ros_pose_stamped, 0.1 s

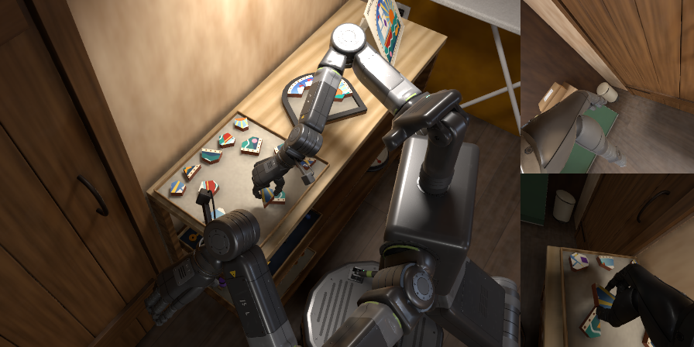R 427 -34 81, 0 0 -100, 85 53 0, 19, tips 15 22 124, 15 68 125, 6 44 65, -10 41 58, -21 41 52. L 447 398 363, 0 -1 -100, -76 -65 1, 96, tips 15 12 123, 21 -106 124, 4 -106 125, -13 -107 122, -28 -104 102. Base. Camera 189 665 1240, 20 -54 -82, -95 -33 -1
right_pose: {position: {x: 0.4275, y: -0.0345, z: 0.0806}, orientation: {x: 0.483, y: 0.875, z: 0.002, w: 0.000}}
right_gripper: {position: 0.0188}
right_thumb: {thumb_x: 0.0152, thumb_y: 0.0220, thumb_z: 0.1244}
right_index: {index_x: 0.0146, index_y: 0.0680, index_z: 0.1255}
right_middle: {middle_x: 0.0063, middle_y: 0.0436, middle_z: 0.0646}
right_ring: {ring_x: -0.0097, ring_y: 0.0414, ring_z: 0.0576}
right_little: {little_x: -0.0214, little_y: 0.0409, little_z: 0.0523}
left_pose: {position: {x: 0.4473, y: 0.3984, z: 0.3633}, orientation: {x: 0.907, y: -0.421, z: 0.001, w: 0.004}}
left_gripper: {position: 0.0960}
left_thumb: {thumb_x: 0.0150, thumb_y: 0.0120, thumb_z: 0.1231}
left_index: {index_x: 0.0211, index_y: -0.1057, index_z: 0.1242}
left_middle: {middle_x: 0.0040, middle_y: -0.1062, middle_z: 0.1253}
left_ring: {ring_x: -0.0125, ring_y: -0.1069, ring_z: 0.1215}
left_little: {little_x: -0.0281, little_y: -0.1044, little_z: 0.1022}
base: {forward: 0.0000, left: 0.0000, turn_left: 0.000}

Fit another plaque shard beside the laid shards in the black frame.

right_pose: {position: {x: 0.4232, y: -0.0977, z: 0.0816}, orientation: {x: 0.638, y: 0.770, z: 0.001, w: 0.000}}
right_gripper: {position: 0.0043}
right_thumb: {thumb_x: 0.0159, thumb_y: 0.0333, thumb_z: 0.1223}
right_index: {index_x: 0.0171, index_y: 0.0571, index_z: 0.1232}
right_middle: {middle_x: 0.0063, middle_y: 0.0436, middle_z: 0.0630}
right_ring: {ring_x: -0.0098, ring_y: 0.0416, ring_z: 0.0574}
right_little: {little_x: -0.0213, little_y: 0.0416, little_z: 0.0512}
left_pose: {position: {x: 0.4474, y: 0.3974, z: 0.3635}, orientation: {x: 0.907, y: -0.421, z: 0.000, w: 0.003}}
